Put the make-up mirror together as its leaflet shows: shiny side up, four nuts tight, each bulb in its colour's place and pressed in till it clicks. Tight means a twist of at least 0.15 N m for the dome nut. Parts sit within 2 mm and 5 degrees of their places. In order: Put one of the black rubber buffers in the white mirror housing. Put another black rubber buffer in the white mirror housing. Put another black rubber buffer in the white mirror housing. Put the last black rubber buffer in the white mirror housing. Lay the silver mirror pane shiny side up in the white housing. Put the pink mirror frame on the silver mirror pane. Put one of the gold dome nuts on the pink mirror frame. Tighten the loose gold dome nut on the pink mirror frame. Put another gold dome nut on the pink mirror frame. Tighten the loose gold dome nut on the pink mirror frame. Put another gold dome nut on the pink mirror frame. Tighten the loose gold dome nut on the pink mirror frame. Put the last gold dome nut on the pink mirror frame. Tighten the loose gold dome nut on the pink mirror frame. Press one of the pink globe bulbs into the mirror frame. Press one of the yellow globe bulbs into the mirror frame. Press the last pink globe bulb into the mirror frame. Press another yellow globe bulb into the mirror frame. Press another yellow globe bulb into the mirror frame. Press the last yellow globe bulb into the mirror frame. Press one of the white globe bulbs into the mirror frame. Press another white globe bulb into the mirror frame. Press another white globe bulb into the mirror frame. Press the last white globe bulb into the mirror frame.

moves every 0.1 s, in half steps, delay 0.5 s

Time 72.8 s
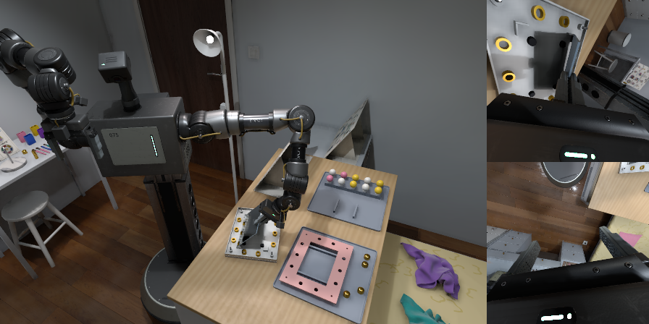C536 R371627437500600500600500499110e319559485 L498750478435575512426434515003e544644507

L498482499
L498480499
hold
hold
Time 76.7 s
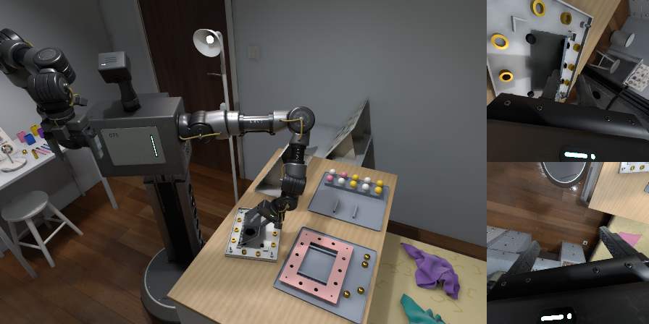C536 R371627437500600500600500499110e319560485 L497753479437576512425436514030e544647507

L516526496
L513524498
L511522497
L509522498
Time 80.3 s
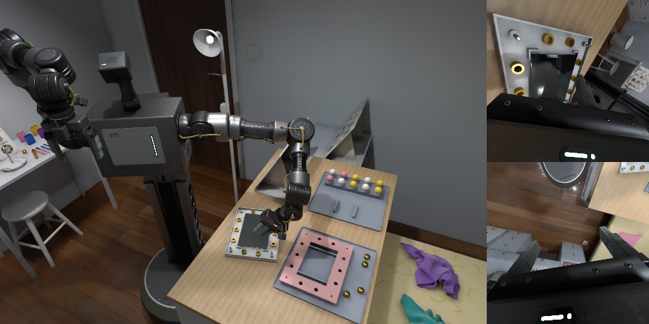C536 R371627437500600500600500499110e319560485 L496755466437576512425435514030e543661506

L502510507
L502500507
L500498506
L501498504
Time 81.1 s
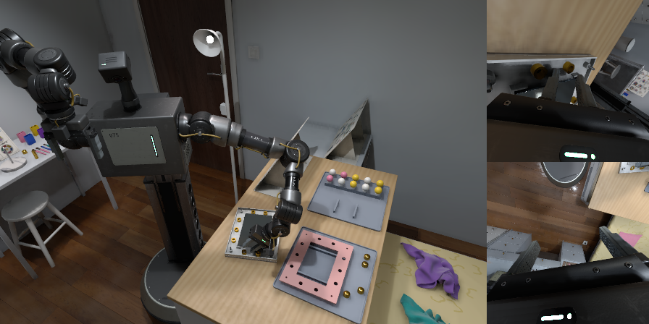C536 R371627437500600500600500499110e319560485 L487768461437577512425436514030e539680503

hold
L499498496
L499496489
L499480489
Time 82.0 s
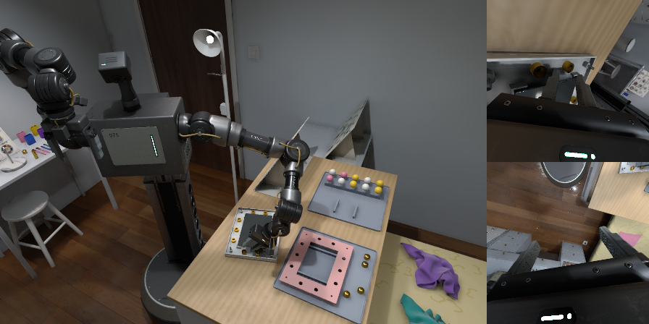C536 R371627437500600500600500499110e319560485 L487767461437576512425436514030e539679503

L574458546
L569462543
L555468534
L539478524
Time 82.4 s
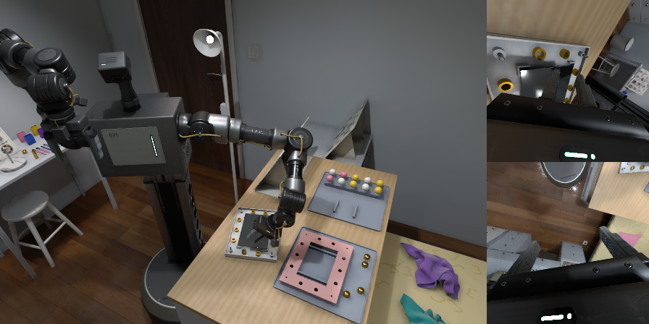C536 R371627437500600500600500499110e319560485 L496756466437577512425436514030e543662506

L520490512
L507496504
hold
hold
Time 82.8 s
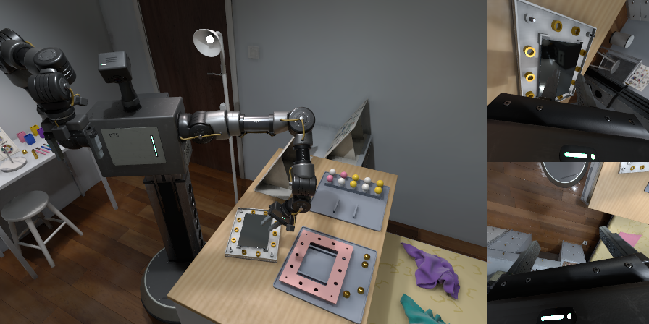C536 R371627437500600500600500499110e319560485 L510748474437577512425436514030e544642506

L495518503
L490540505
L489560509
L490566507
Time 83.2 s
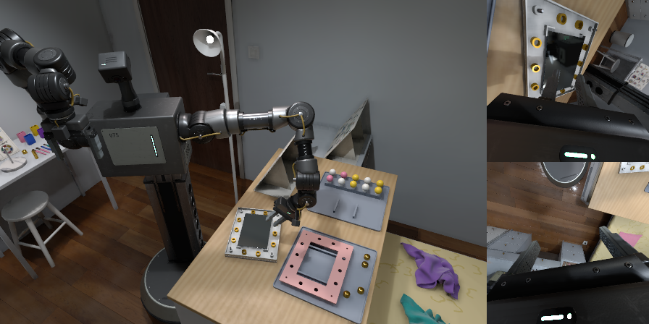C536 R371627437500600500600500499110e319560485 L512746476437577512425436514030e544640506

L490564505
L493554504
L498544501
L498536499
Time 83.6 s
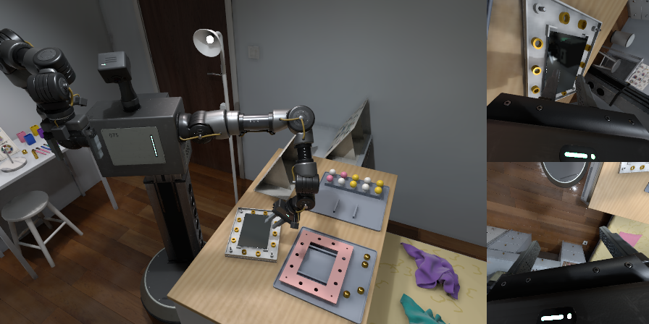C536 R371627437500600500600500499110e319560485 L511752477437577512425436514030e544644506

L496520499
L493508502
L493500502
hold
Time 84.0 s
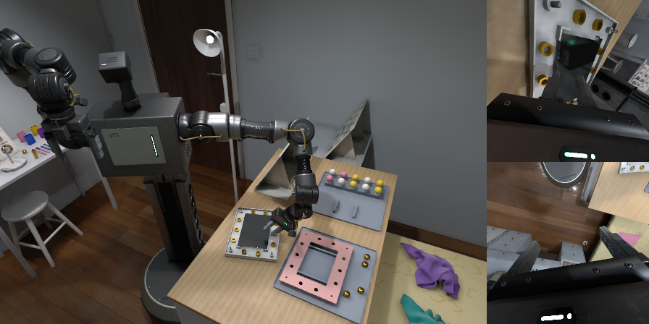C536 R371627437500600500600500499110e319560485 L510764478436576512425435514030e544658508

L496498501
L496500501
hold
L498500501
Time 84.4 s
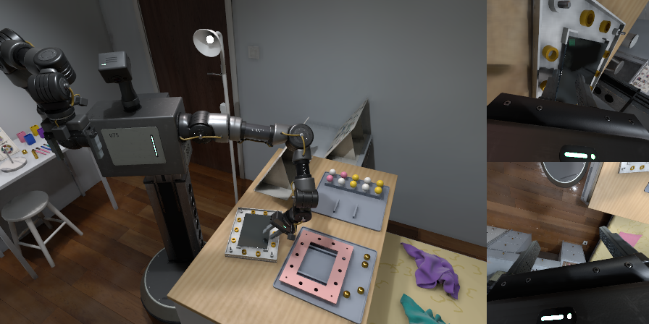C536 R371627437500600500600500499110e319560485 L509768478437576512425436514030e543664509

hold
hold
L505500497
L509496496
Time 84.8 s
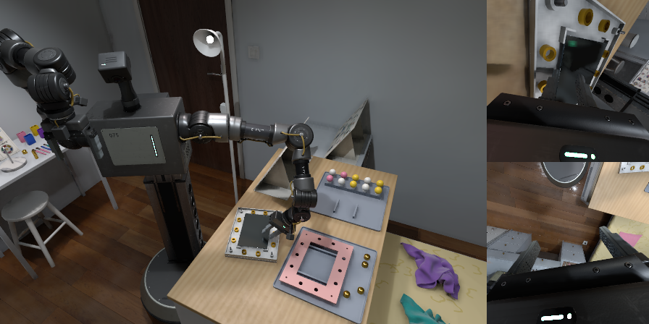C536 R371627437500600500600500499110e319560485 L508768478437577512425436514030e543664509

L509476496
L509452498
L509426496
L512412493
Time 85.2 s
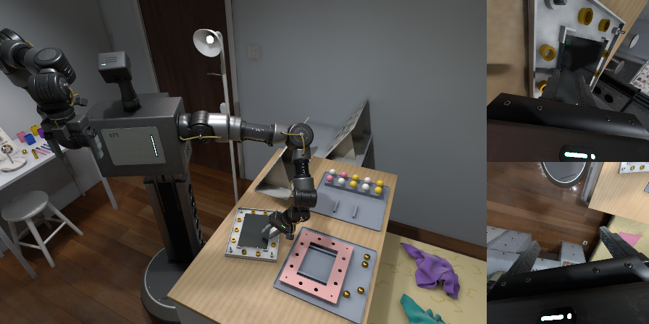C536 R371627437500600500600500499110e319560485 L508768478437577512425436514030e543664509

L510420493
L508442494
L505470497
hold
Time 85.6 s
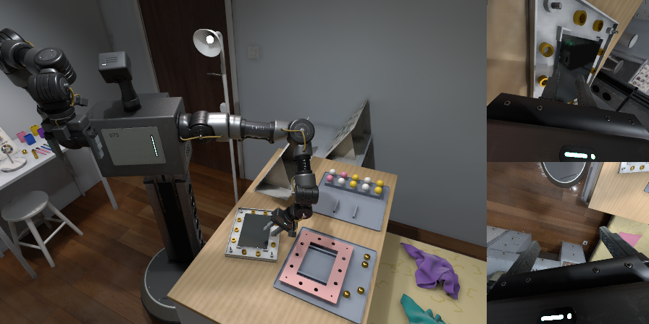C536 R371627437500600500600500499110e319560485 L510759477437577512425436514030e544653508

hold
hold
hold
hold
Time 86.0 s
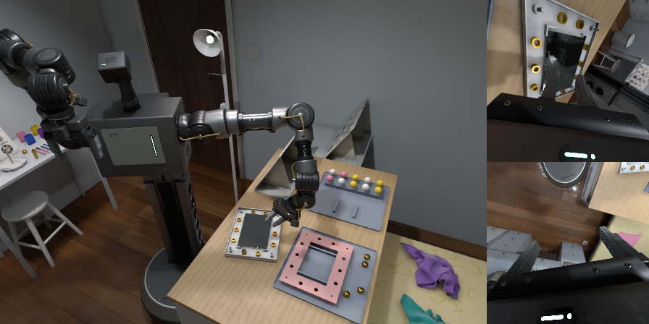C536 R371627437500600500600500499110e319560485 L512746476437577512425436514030e543639506

L480510488
L462522474
L438534462
L426542454
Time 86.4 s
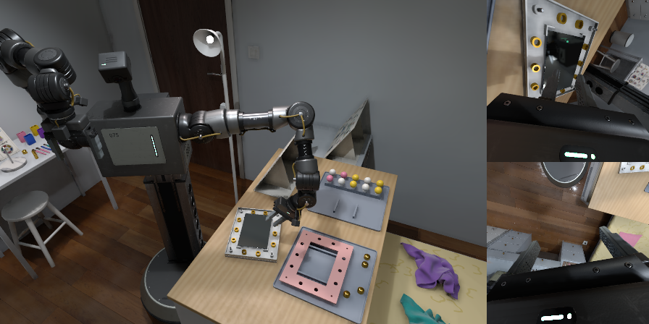C536 R371627437500600500600500499110e319560485 L512746476437577512425436514030e543639506

L419546450
L421544450
L436544461
L456546473
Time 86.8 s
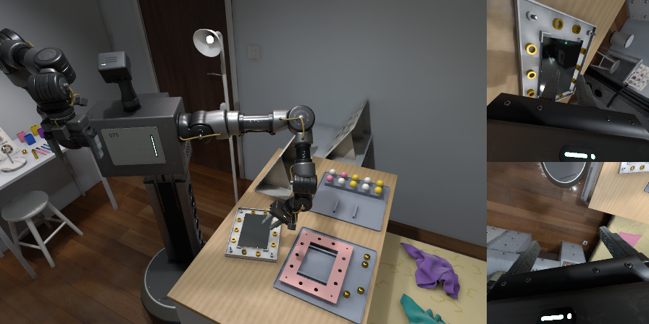C536 R371627437500600500600500499110e319559485 L505750471437577512425436514030e544648506

L477546487
L493542496
L499526504
L502510507
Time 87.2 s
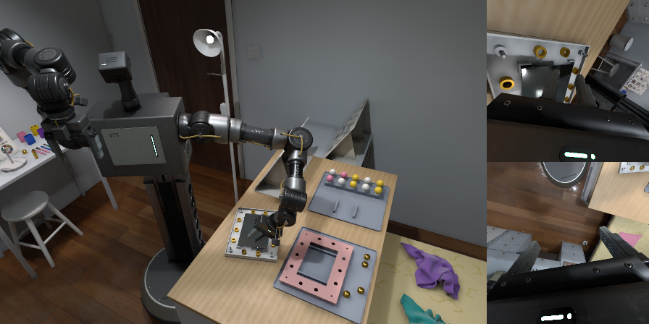C536 R371627437500600500600500499110e319559485 L489760462437576512425436514030e541673506

L502500507
L500498506
hold
L501500504
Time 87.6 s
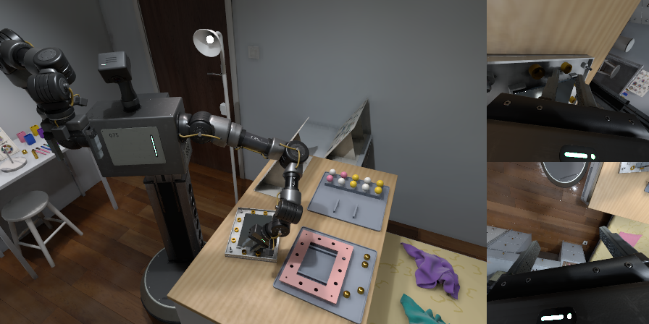C536 R371627437500600500600500499110e319559485 L486768460437576512425435514030e538682504

L501500504
L501500504
hold
hold
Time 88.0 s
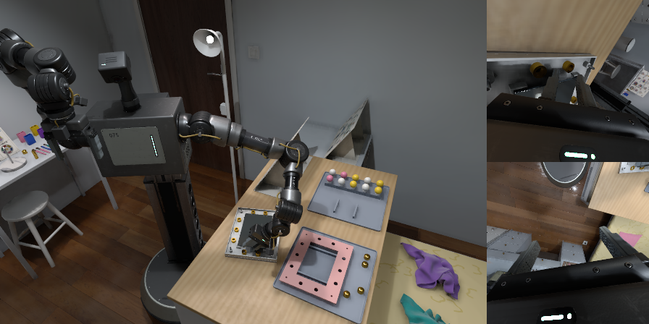C536 R371627437500600500600500499110e319560485 L487768461437577512425436514030e538681504

L498500493
L497496489
L499478489
L503460497
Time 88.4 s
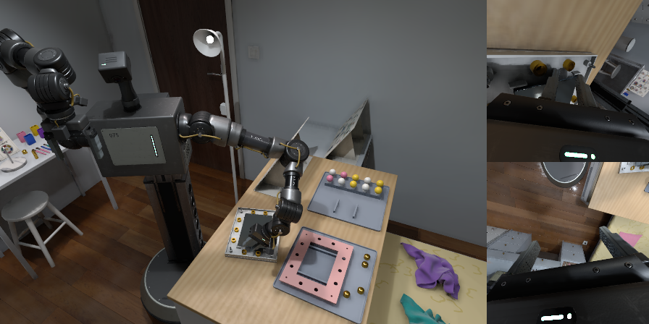C536 R371627437500600500600500499110e319560485 L487768462437577512425436514030e539681505

L525448513
L549444531
L569446543
L574454546
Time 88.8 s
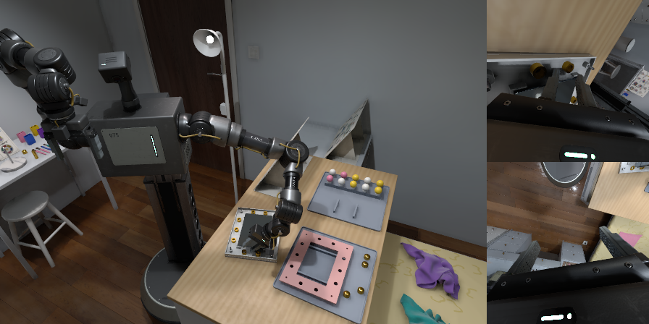C536 R371627436500600500600500499110e319560485 L487767460437577512425436514030e538681504

L574458546
L569462543
L557468535
L538478526
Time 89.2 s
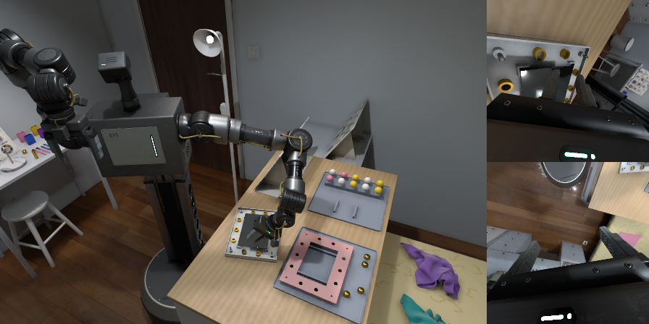C536 R371627437500600500600500499110e319560485 L493757464437577512425436514030e542670506

L521488514
hold
hold
hold
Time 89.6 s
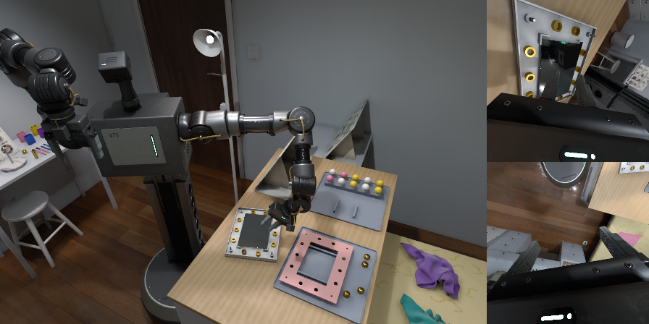C536 R371627437500600500600500499110e319560485 L510748474437577512425436514030e544641505

hold
hold
L495518503
L493538504
L490558507
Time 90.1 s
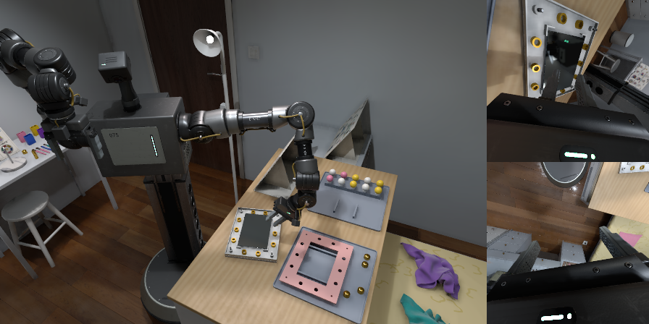C536 R371627437500600500600500499110e319560485 L512746476437577512425436514030e543638504

L490566505
L490562505
L493552504
L498544501
L498536499
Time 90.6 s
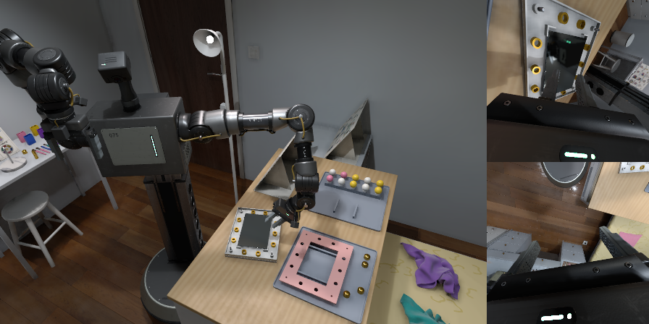C536 R371627437500600500600500499110e319560485 L511750476437576512425436514030e544643505

L496522501
L493508502
L494500500
L494498500
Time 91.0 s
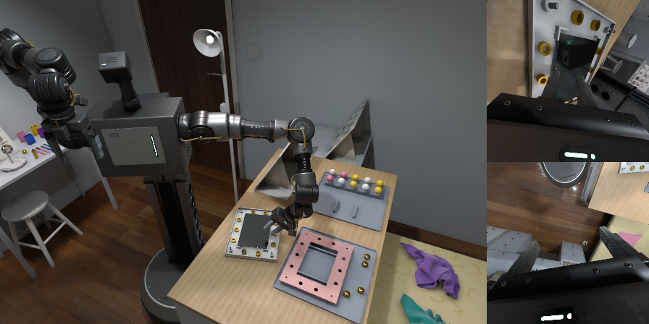C536 R371627437500600500600500499110e319560485 L510764478436576512425435514030e543662509

hold
L498500501
L496500501
L495500503
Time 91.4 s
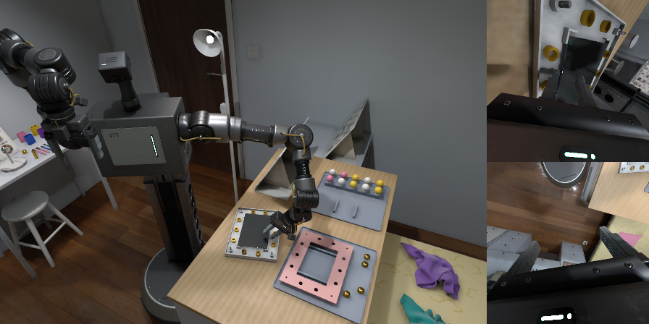C536 R371627437500600500600500499110e319560485 L509768478437576512425436514030e543665510

L496498501
hold
L504500499
L513496498
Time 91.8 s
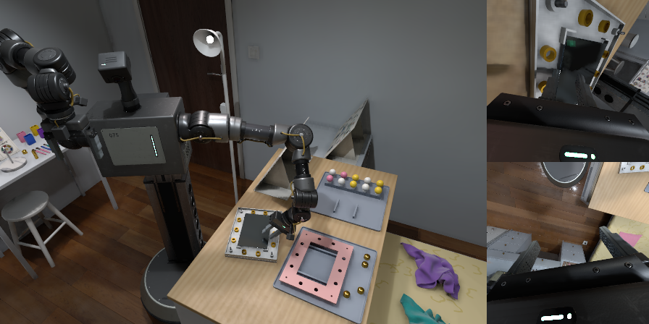C536 R371627437500600500600500499110e319560485 L508768478437577512425436514030e543665510

L513476498
L509452498
L509426496
L510412493
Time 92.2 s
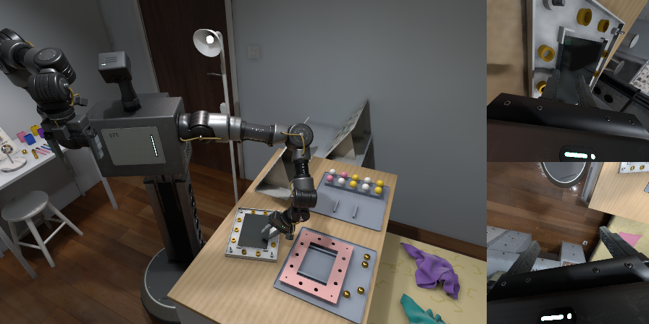C536 R371627437500600500600500499110e319560485 L507768478437577512425436514030e543665510

L511422491
L508442494
L505470497
hold
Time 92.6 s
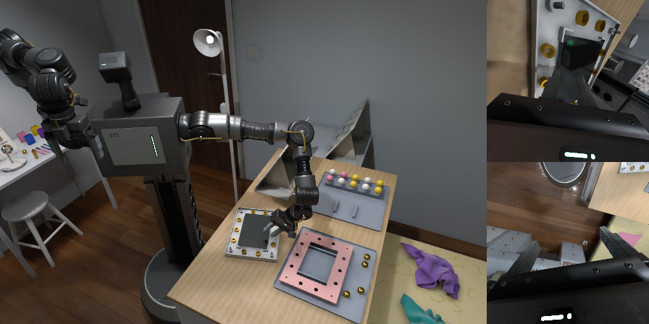C536 R371627437500600500600500499110e319560485 L510763477437577512425436514030e544659509

hold
hold
hold
hold
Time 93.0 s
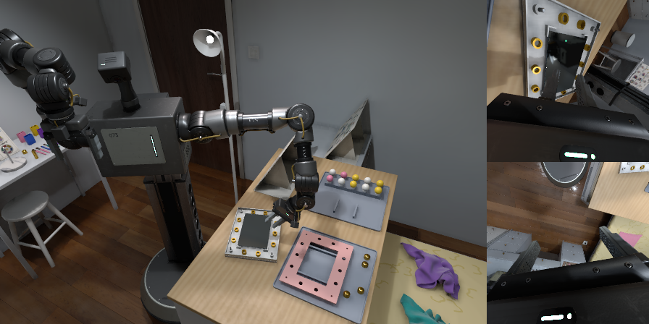C536 R370627437500600500600500499110e319560485 L512748476437577512425436514030e543639504

L491508523
L483516545
L473524571
L469530587
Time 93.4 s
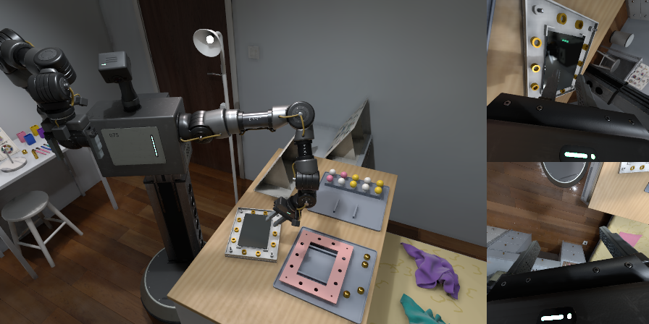C536 R371627437500600500600500499110e319560485 L512746476437577512425436514030e543638504

L464532596
L464532598
L462534597
L465534594
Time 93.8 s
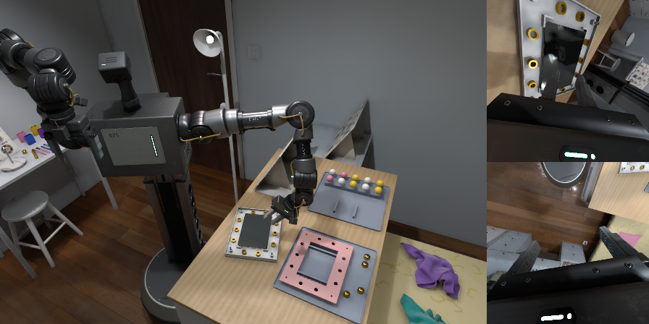C536 R371627436500600500600500499110e319560485 L509749484437577512425436514030e543636505

L472536575
L481540553
L490544526
L496540507
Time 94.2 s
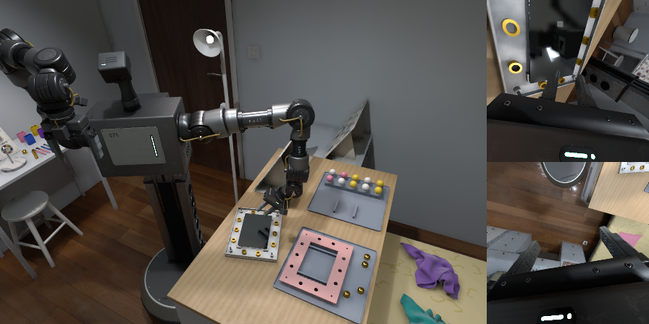C536 R371627437500600500600500499110e319560485 L502757504437577512425436514030e543638506

L499526496
L498510493
L498500491
L498498491
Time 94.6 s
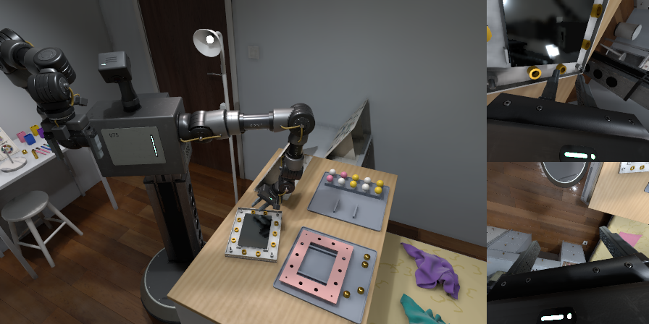C536 R371627437500600500600500499110e319560485 L497765516437577512425436514030e544646509

L500498494
L500500494
L500500494
L497500495
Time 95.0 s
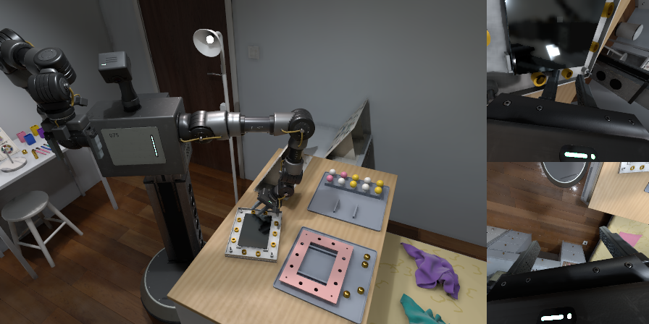C536 R371627437500600500600500499110e319560485 L497768515437576512425436514030e544650510

L497500497
L499500498
L499500498
hold
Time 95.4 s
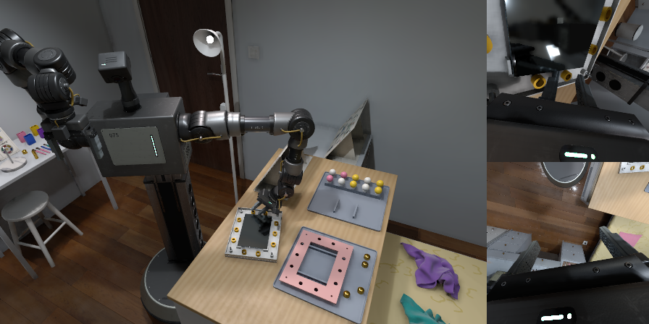C536 R371627437500600500600500499110e319560485 L497768514437577512425436514030e544649510

L501500504
L502496509
L502478509
L504460501
L512450472
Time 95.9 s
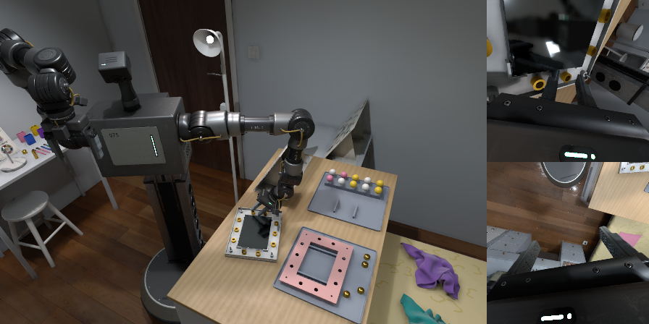C536 R371627437500600500600500499110e319560485 L497768513437577512425436514030e544650510

L522450444
L531458421
L535466414
L536468410
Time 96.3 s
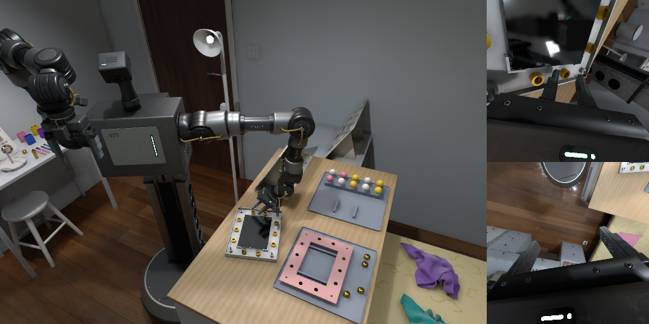C536 R371627437500600500600500499110e319560485 L497765515437577512425436514030e544648510

L533468412
L530468415
L529470419
L524478436
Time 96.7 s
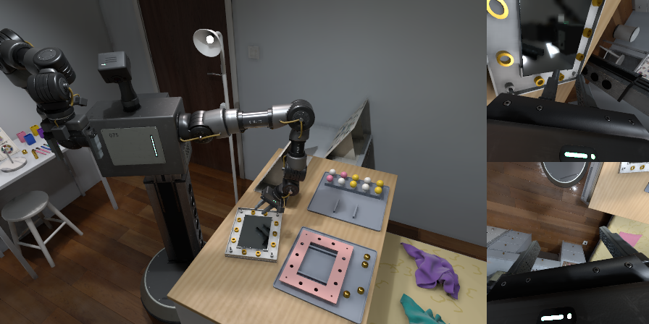C536 R371627437500600500600500499110e319560485 L503755500437577512425436514030e543637506

L517484455
L509492477
hold
hold
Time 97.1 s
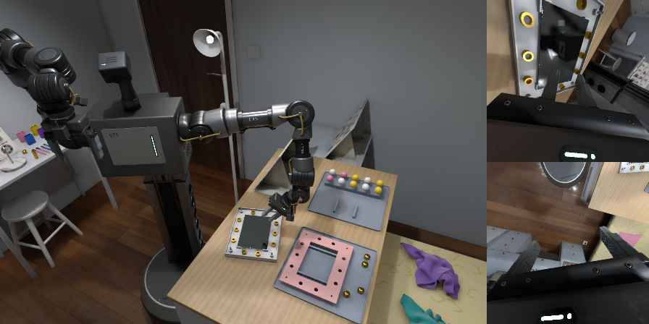C536 R371627437500600500600500499110e319560485 L509749484437577512425436514030e543636505

hold
hold
hold
hold
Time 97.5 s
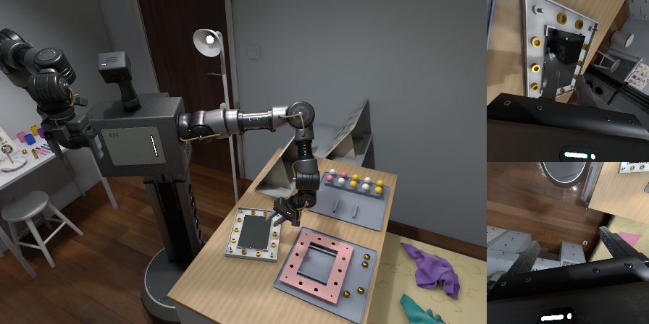C536 R371627437500600500600500499110e319560485 L512746476437577512425436514030e543638504

L501502498
hold
L500500500
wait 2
L512502479507490491540
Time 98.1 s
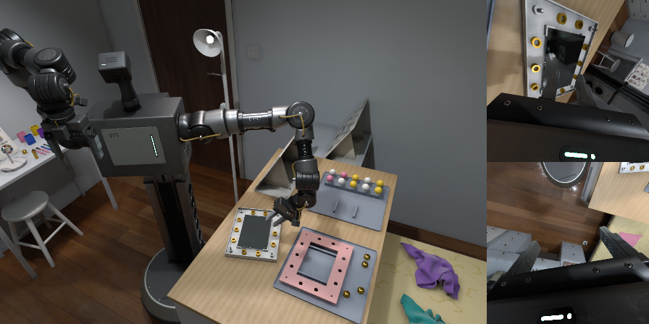C536 R371627437500600500600500499110e319560485 L512746476437577512425436514030e543639504

L524504453516478482540
L533506435520468474540
L537506427518464472532
L538504434516464471500e499610516
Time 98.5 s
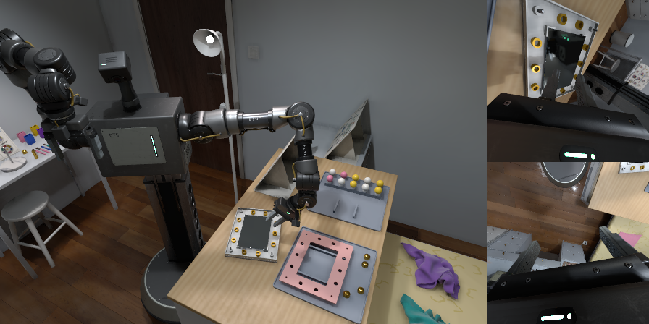C536 R371627437500600500600500499110e319560485 L512747476437577512425436514030e543639504

L533504443515466475500e493612502
L526504445512470479500e490584478
L526504445512472480500e488550463
L529502442510468478500e492516454
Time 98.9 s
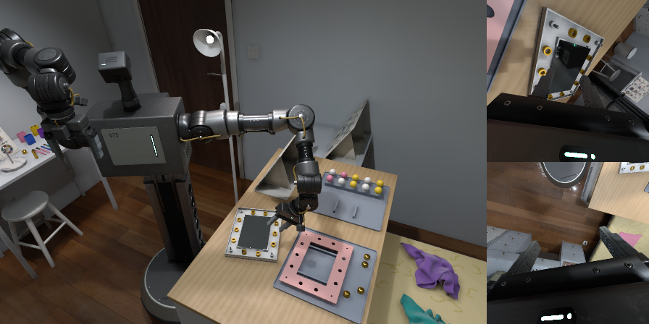C536 R371627437500600500600500499110e319560485 L517747467444582511417444498057e544644504

L533502435511464476500e490504447
L537504429510460474500e489500443
L542504418509454469500e484500433
L549504410505448466500e481498428
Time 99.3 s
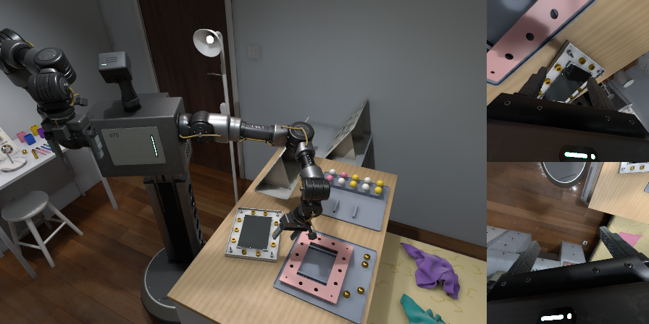C536 R371627437500600500600500499110e319560485 L525748453458591507413462469074e542666503

L551504408504446466500e476502424
L547504414501448469500e473504426
L537502429499456475500e476498439
L526500451497470480500e484494462
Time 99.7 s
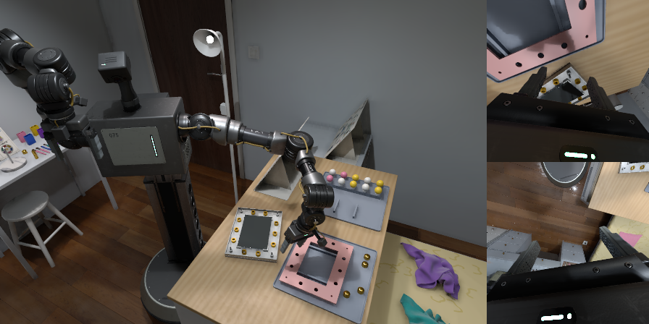C536 R371627437500600500600500499110e319560485 L532749439473596505420480443074e540666490

L515500475499484489500
hold
hold
hold
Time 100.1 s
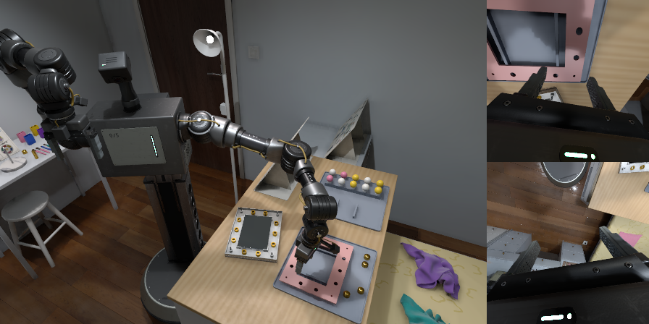C536 R371627436500600500600500499110e319559485 L542750421493600501445498417074e534666475

L498518501498502499490
L498538501e499508498
L497558503e494516492
L498566501
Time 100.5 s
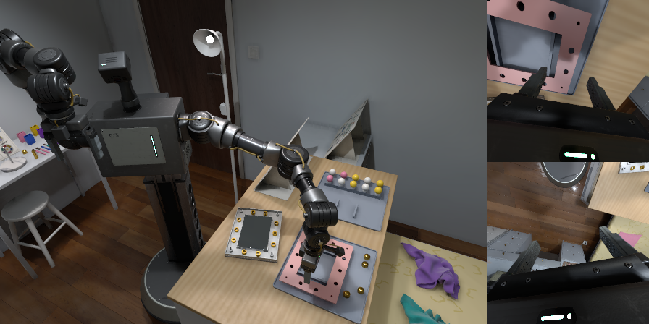C536 R371627437500600500600500499110e319560485 L545750416499600501454500411074e533666472

L499568504
L499562502
L499548502
L499536502
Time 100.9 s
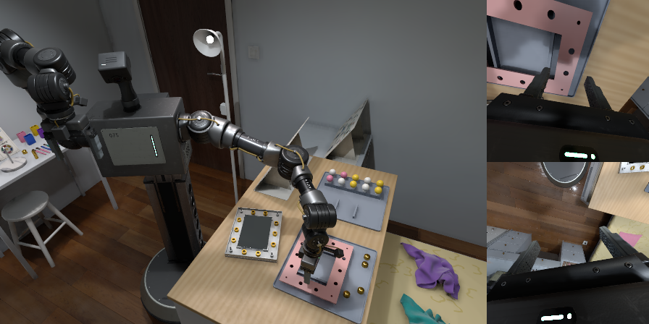C536 R371627437500600500600500499110e319560485 L544754417500600500453500412064e533667472

L500520500
hold
hold
L498500499500500500476
